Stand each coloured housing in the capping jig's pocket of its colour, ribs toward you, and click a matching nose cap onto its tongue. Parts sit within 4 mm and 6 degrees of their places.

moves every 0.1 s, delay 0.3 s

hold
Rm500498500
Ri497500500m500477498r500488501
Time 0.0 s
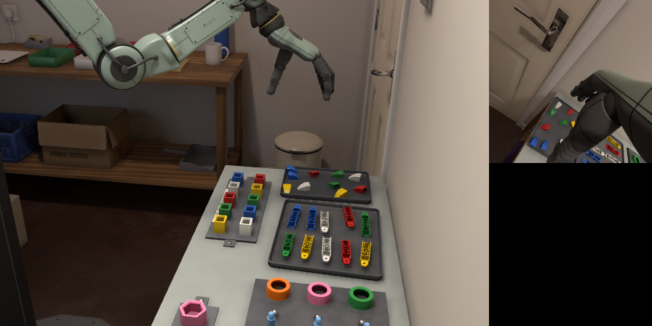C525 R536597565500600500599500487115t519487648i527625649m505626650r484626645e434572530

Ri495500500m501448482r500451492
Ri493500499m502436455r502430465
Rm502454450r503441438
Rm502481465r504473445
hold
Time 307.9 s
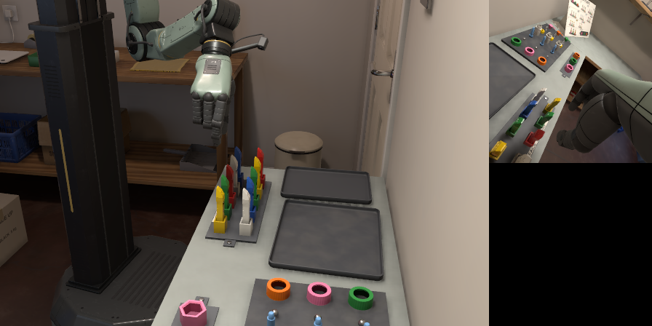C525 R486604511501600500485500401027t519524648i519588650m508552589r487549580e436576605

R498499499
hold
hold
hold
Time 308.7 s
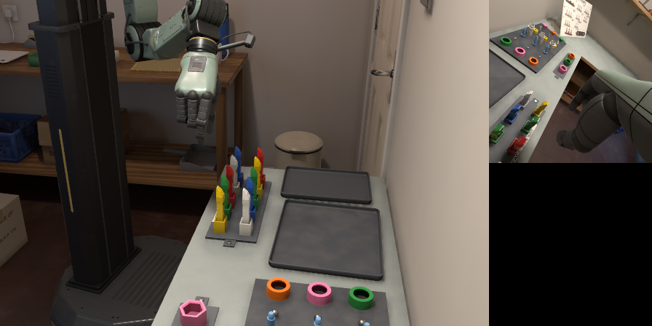C525 R482603508500600500484500401027t519524648i519588650m508552589r487549580e436575604

hold
hold
hold
hold
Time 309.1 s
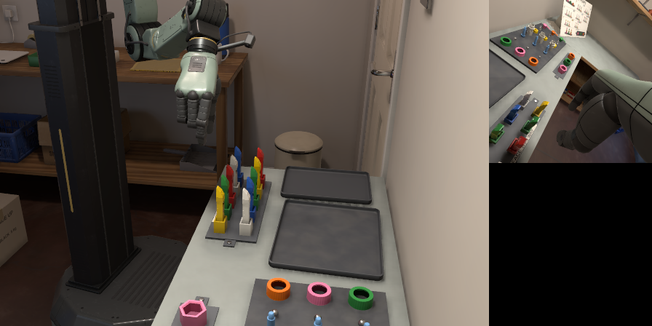C525 R482603508500600500484500401027t519524648i519588650m508552589r487549580e436575604

done
